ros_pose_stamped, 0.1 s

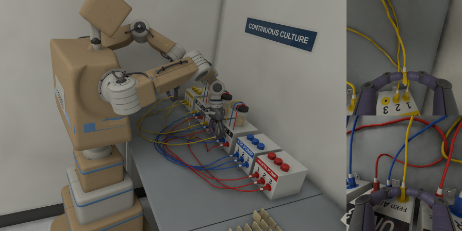R 490 -223 33, -5 -27 -96, 17 95 -28, 8, tips 0 -14 129, 0 10 130. L 461 158 81, 0 28 -96, 0 96 28, 7, tips 0 13 129, 0 -10 130. Base. Camera -212 -938 635, 48 75 -46, 86 -51 7
right_pose: {position: {x: 0.4899, y: -0.2234, z: 0.0335}, orientation: {x: -0.088, y: -0.986, z: 0.139, w: 0.011}}
right_gripper: {position: 0.0083}
right_thumb: {thumb_x: 0.0000, thumb_y: -0.0145, thumb_z: 0.1290}
right_index: {index_x: 0.0000, index_y: 0.0105, index_z: 0.1298}
left_pose: {position: {x: 0.4606, y: 0.1584, z: 0.0812}, orientation: {x: 0.000, y: 0.990, z: 0.139, w: 0.001}}
left_gripper: {position: 0.0066}
left_thumb: {thumb_x: 0.0000, thumb_y: 0.0128, thumb_z: 0.1289}
left_index: {index_x: 0.0000, index_y: -0.0104, index_z: 0.1299}
base: {forward: 0.0000, left: 0.0000, turn_left: 0.000}

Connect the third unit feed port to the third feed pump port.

right_pose: {position: {x: 0.4890, y: -0.2232, z: 0.0325}, orientation: {x: -0.088, y: -0.986, z: 0.139, w: 0.013}}
right_gripper: {position: 0.0242}
right_thumb: {thumb_x: 0.0000, thumb_y: -0.0235, thumb_z: 0.1300}
right_index: {index_x: 0.0000, index_y: 0.0214, index_z: 0.1308}
left_pose: {position: {x: 0.4608, y: 0.1583, z: 0.0811}, orientation: {x: 0.001, y: 0.990, z: 0.139, w: 0.000}}
left_gripper: {position: 0.0000}
left_thumb: {thumb_x: 0.0000, thumb_y: 0.0029, thumb_z: 0.1229}
left_index: {index_x: 0.0000, index_y: 0.0066, index_z: 0.1189}
